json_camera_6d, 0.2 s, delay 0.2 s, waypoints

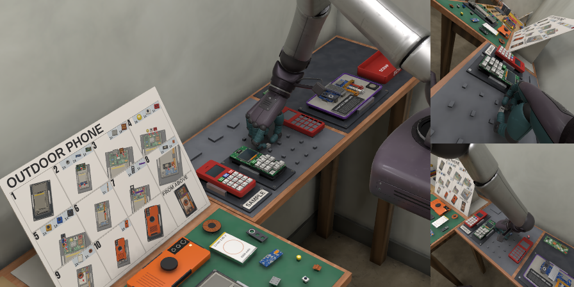R 132 7 1825, 3 81 58, -72 42 -55, 7, tips 18 31 107, 18 63 108, 6 43 74, -10 40 66, -21 39 59. Base. Camera 1071, -2 -81 -58
{"arm": {"position": [0.132, 0.007, 1.825], "rotation": [0.693, 0.403, -0.598, -0.721, 0.417, -0.553], "gripper": 0.007, "thumb": [0.018, 0.031, 0.107], "index": [0.018, 0.063, 0.108], "middle": [0.006, 0.043, 0.074], "ring": [-0.010, 0.040, 0.066], "little": [-0.021, 0.039, 0.059]}, "base": [0.000, 0.000, 0.000]}

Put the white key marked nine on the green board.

{"arm": {"position": [0.133, 0.009, 1.826], "rotation": [0.687, 0.406, -0.603, -0.726, 0.414, -0.549], "gripper": 0.001, "thumb": [0.018, 0.036, 0.107], "index": [0.018, 0.058, 0.108], "middle": [0.006, 0.043, 0.074], "ring": [-0.010, 0.040, 0.066], "little": [-0.021, 0.040, 0.059]}, "base": [-0.001, -0.001, 0.000]}
